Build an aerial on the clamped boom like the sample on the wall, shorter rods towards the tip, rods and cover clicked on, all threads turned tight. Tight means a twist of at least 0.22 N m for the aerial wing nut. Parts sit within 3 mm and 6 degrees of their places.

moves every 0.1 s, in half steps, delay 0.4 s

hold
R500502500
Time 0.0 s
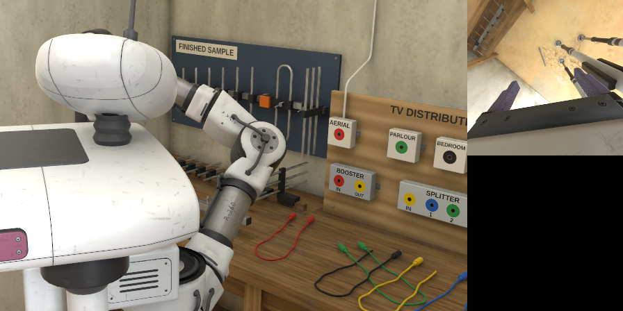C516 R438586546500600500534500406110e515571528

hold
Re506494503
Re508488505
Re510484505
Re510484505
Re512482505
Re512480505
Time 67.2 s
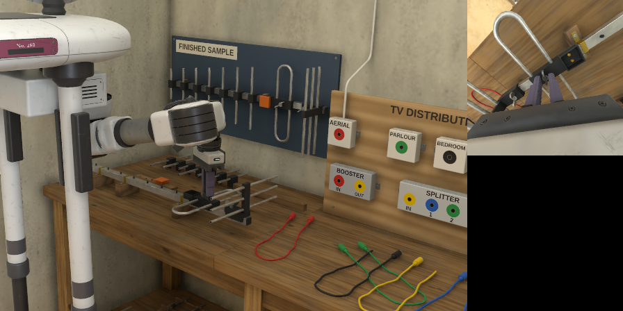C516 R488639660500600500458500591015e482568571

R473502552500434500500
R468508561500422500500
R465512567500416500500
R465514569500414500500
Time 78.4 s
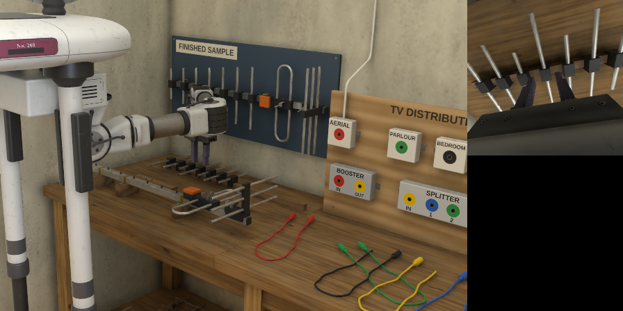C516 R478647762500600500575499434040e488588673

R504526498
R504532498
R502530498500502500460
R500520500
hold
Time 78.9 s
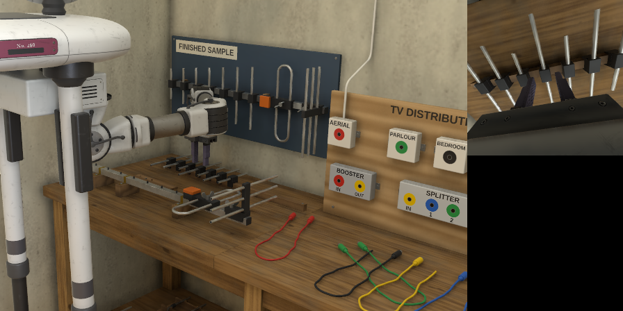C516 R478649762500600500575500433040e488590672

hold
R500500500
hold
hold
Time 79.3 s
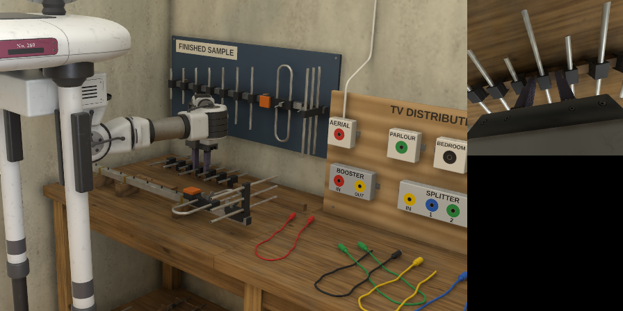C516 R479654762500600500574500433029e488592672

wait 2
R500480498
R499462492
R495456467
R490462437e531486445
R486468410
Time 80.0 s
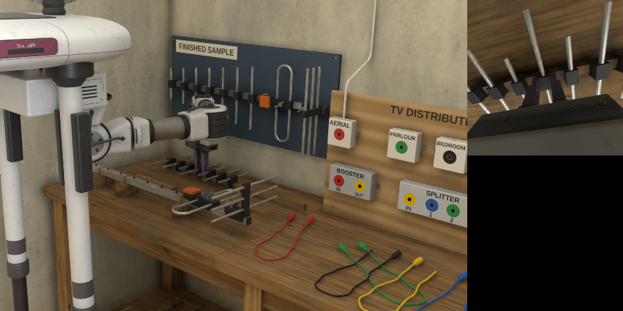C516 R479654762500600500574500433021e488591672

R482474396
R481480388
R481482386
R481482386
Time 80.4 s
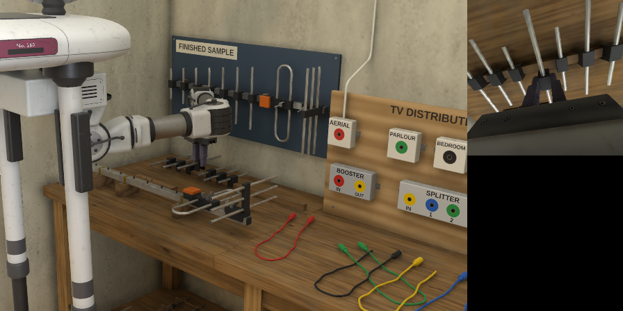C516 R477646753500600500574500433021e494587661

R481482386
R481482386
R481482386500498502500
R481484386
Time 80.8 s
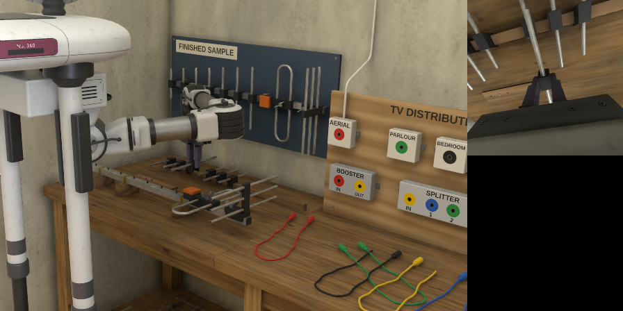C516 R473641729500600500574500433021e501584641

R481484386
R482488394498500500500e489506401
R483496406e484506414
R488512433e486510434
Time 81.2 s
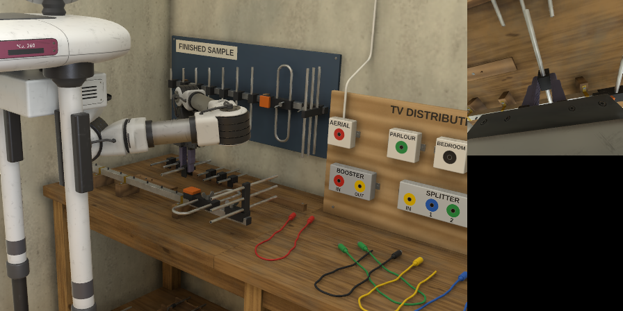C516 R469638705500600501575500433021e502582618

R494522459
R498516482
R499506494
hold
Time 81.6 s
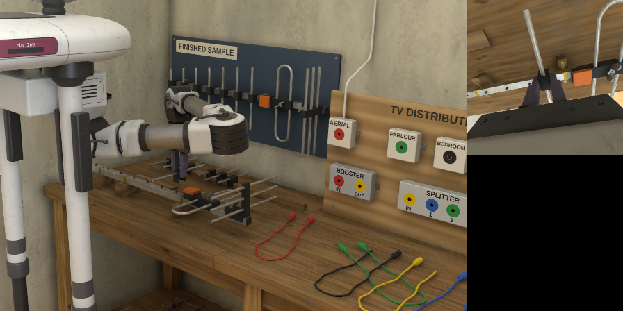C516 R466636684501600500575500433021e499583600

hold
R500512502
R500522502
R500524502
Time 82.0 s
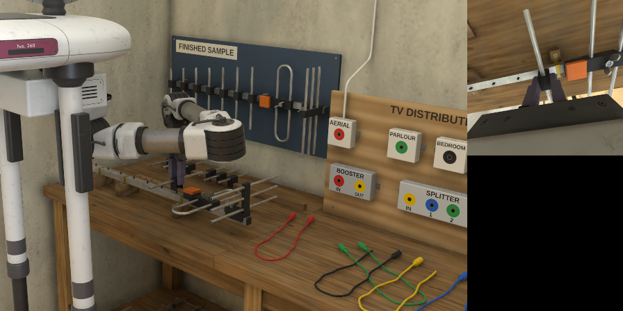C516 R465639680500600500575500433021e499585597

R500522500
R500522500
R500522500
R500522500
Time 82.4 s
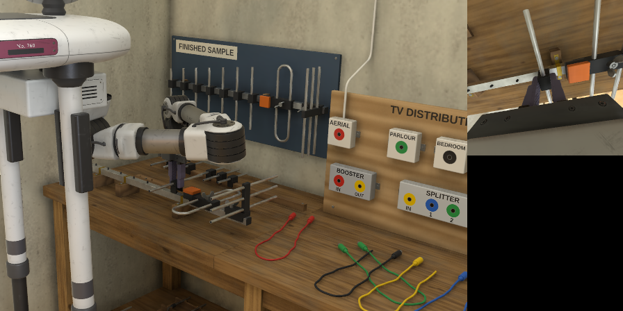C516 R465642681500600500575500433021e499586598

R500526500
R500528500
hold
hold
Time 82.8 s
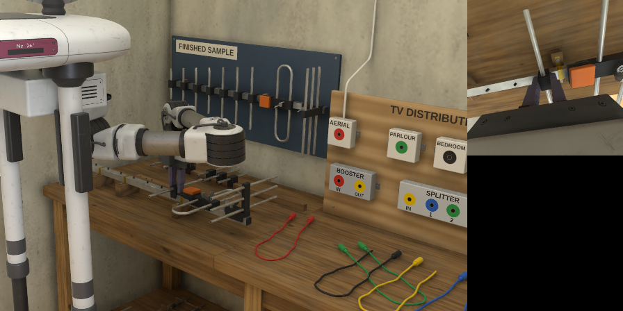C516 R465645681501600500575500433021e499588598

hold
R500514500
R500508500
R500502500
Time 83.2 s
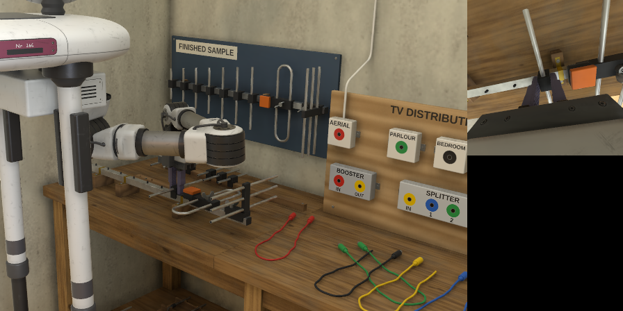C516 R465646681501600500575500433021e499588598

R500500500
R500498500
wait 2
R500500500500500502512
R500502500
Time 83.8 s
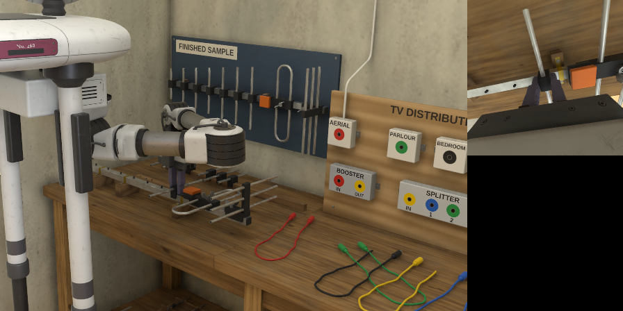C516 R465646681501600500575500433021e499588598

hold
R500500500
R500480500
R500460502
R499456510
R496464526500500500507
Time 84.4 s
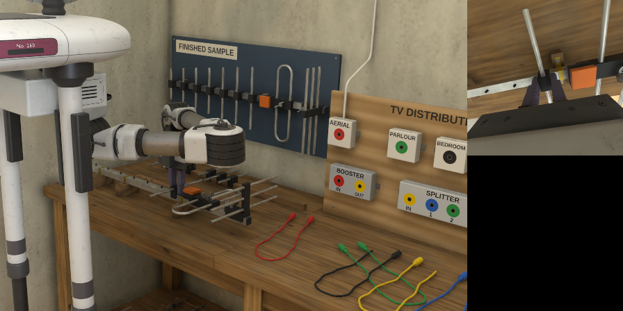C516 R465646681500600500575500433033e499588597

R492478558
R488490585
R486500601
R486506605
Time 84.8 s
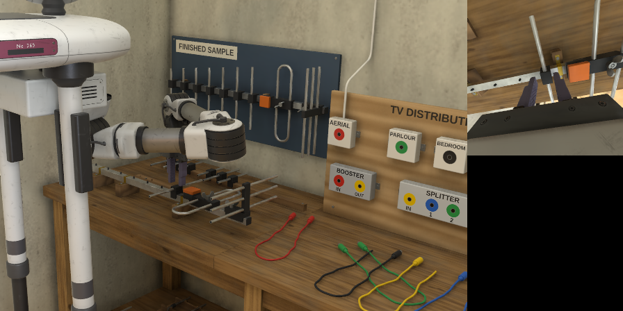C516 R465638683500600500574500433040e500584600

R484508607
R484508609
R486508609
R486508607
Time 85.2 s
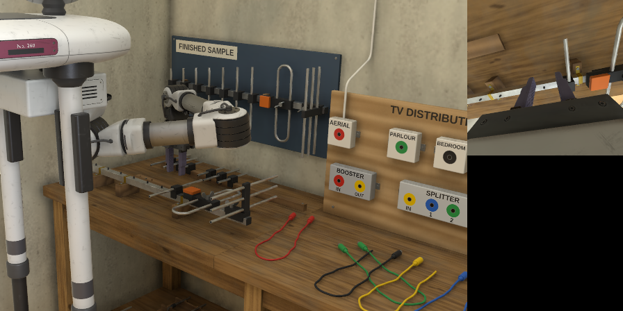C516 R462637703500600500575500433040e502581623

R486508607500498498500
R486508607
R486508609
R486510609
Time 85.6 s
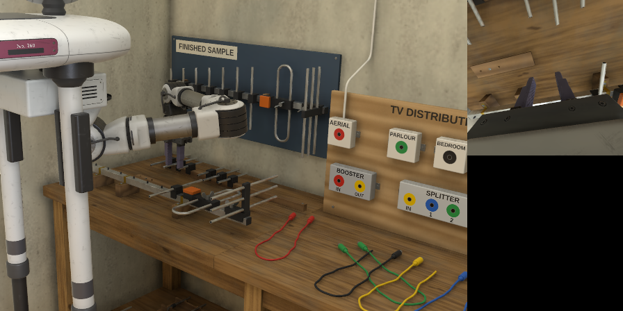C516 R459638726500600500574500433040e499582646

R486510609
R486508609
R488508609
R488510607
